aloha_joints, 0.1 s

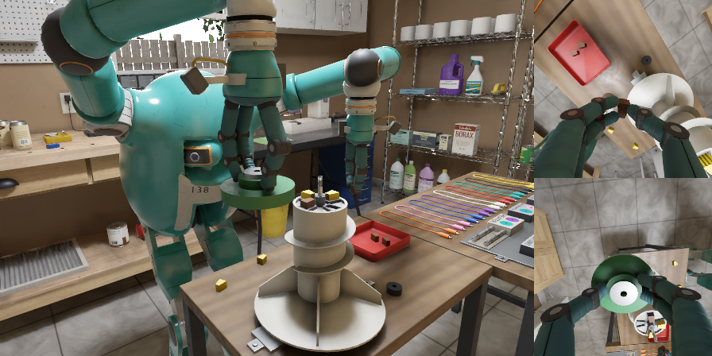R joints 136 49 -92 55 -67 100 35, 624 -166 334, -1 0 -100, -100 0 1, 39, tips 0 -29 145, 12 27 146, -12 29 146. L joints 123 68 -83 105 -74 88 24, 497 167 223, 0 0 -100, 78 -62 0, 10, tips 0 14 145, 12 -13 147, -12 -13 146. Torso joints 388. Base. Camera 993 -393 459, -80 53 -29, 56 83 -3
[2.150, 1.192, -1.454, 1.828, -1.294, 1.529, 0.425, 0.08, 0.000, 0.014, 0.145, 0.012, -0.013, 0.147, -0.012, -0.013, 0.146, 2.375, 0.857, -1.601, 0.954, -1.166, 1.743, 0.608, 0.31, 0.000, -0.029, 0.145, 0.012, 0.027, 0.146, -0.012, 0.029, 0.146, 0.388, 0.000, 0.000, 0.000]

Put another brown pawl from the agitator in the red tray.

[2.061, 1.290, -1.490, 1.950, -1.368, 1.438, 0.596, 0.00, 0.000, 0.003, 0.141, 0.012, -0.004, 0.143, -0.012, -0.006, 0.144, 2.375, 0.857, -1.602, 0.955, -1.166, 1.744, 0.609, 0.19, 0.000, -0.002, 0.135, 0.012, 0.008, 0.141, -0.012, 0.004, 0.138, 0.388, 0.000, 0.000, 0.000]
